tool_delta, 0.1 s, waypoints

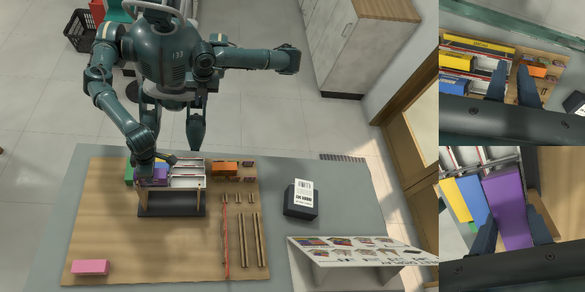R -158 848 424, 0 100 2, 4 2 -100, 38. L 0 765 683, -1 100 1, 100 1 3, 16. Base. Camera 1086, 7 84 54, 100 -9 0

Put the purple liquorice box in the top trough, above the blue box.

R500500509500500500462 L500500500500499500500 B500500500
